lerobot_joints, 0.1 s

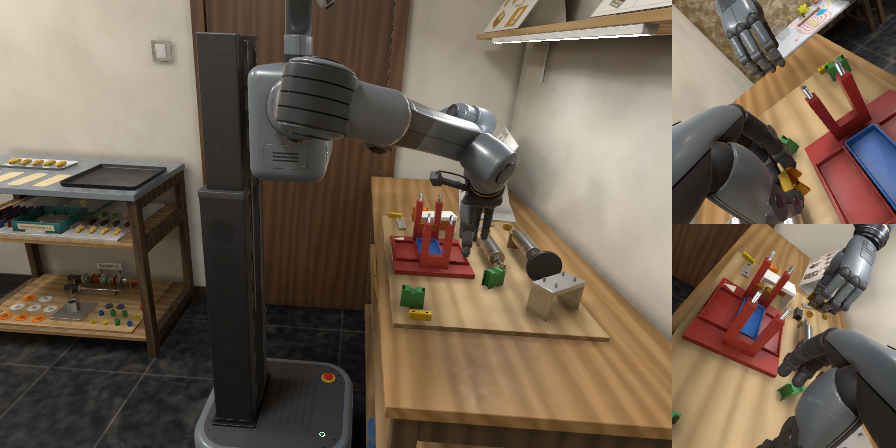R joints 44 99 -52 133 115 -44 -40, 439 -213 923, 1 1 -100, 26 97 1, 71, tips 17 3 124, 28 90 125, 6 90 125, -17 90 121. L joints 39 42 -34 114 81 -80 -29, 504 45 922, 0 0 -100, -2 100 0, 18, tips 18 -30 123, 25 -65 124, 6 -64 124, -14 -62 121. Torso joints 625. Base. Camera 200 -1069 1283, -4 93 -37, 100 6 4
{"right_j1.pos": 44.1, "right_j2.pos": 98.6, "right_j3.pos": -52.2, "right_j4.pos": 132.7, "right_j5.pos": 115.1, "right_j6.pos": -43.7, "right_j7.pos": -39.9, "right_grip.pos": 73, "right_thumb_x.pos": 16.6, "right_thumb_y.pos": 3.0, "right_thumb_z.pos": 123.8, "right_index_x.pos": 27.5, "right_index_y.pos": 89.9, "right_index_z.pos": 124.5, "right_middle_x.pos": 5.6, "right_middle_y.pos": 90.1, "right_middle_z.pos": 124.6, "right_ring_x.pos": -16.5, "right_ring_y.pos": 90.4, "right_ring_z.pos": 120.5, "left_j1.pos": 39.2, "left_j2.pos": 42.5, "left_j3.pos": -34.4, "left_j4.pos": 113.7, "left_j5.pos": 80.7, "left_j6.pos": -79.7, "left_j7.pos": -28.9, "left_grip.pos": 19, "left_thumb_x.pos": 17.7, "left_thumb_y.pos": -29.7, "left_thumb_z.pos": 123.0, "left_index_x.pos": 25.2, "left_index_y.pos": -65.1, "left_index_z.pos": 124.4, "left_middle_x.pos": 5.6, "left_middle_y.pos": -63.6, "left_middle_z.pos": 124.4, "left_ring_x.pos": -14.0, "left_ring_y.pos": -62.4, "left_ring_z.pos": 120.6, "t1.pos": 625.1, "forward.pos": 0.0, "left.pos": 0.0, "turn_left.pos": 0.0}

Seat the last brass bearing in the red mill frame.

{"right_j1.pos": 44.1, "right_j2.pos": 98.7, "right_j3.pos": -52.2, "right_j4.pos": 132.8, "right_j5.pos": 115.1, "right_j6.pos": -43.6, "right_j7.pos": -39.9, "right_grip.pos": 74, "right_thumb_x.pos": 16.5, "right_thumb_y.pos": 3.1, "right_thumb_z.pos": 123.9, "right_index_x.pos": 27.9, "right_index_y.pos": 89.2, "right_index_z.pos": 124.5, "right_middle_x.pos": 5.6, "right_middle_y.pos": 89.9, "right_middle_z.pos": 124.7, "right_ring_x.pos": -16.8, "right_ring_y.pos": 90.6, "right_ring_z.pos": 120.5, "left_j1.pos": 40.0, "left_j2.pos": 40.7, "left_j3.pos": -36.8, "left_j4.pos": 121.5, "left_j5.pos": 78.1, "left_j6.pos": -80.5, "left_j7.pos": -20.5, "left_grip.pos": 3, "left_thumb_x.pos": 16.7, "left_thumb_y.pos": -42.7, "left_thumb_z.pos": 119.9, "left_index_x.pos": 24.3, "left_index_y.pos": -59.1, "left_index_z.pos": 122.5, "left_middle_x.pos": 5.6, "left_middle_y.pos": -59.1, "left_middle_z.pos": 122.7, "left_ring_x.pos": -14.1, "left_ring_y.pos": -60.5, "left_ring_z.pos": 120.1, "t1.pos": 625.2, "forward.pos": 0.0, "left.pos": 0.0, "turn_left.pos": 0.0}
